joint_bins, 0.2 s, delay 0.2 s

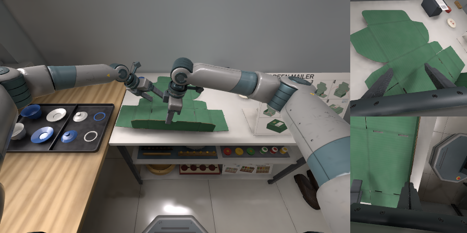R joints 77 19 -81 103 80 -85 -8, 562 31 105, 1 21 -98, -100 0 -1, 2. L joints 86 35 -104 82 -75 38 19, 748 98 71, 26 -55 -80, -40 -81 43, 100. Torso joints 661. Base. Head 0 49. Camera 135 1 624, 66 0 -76, 0 -100 0

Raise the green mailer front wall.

128 123 124 123 126 125 130 1 108 135 152 121 147 133 58 199 128 128 128 128 128 128
